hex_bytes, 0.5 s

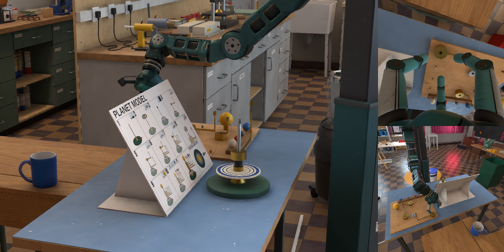R -130 534 2021, 0 100 1, 53 0 85, 61, tips 0 -39 152, 33 19 152, -34 19 152. Base. Camera 647, 0 27 96, 100 0 0

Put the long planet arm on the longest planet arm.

7F68009B6800800800963800800800800800800800800800800800800
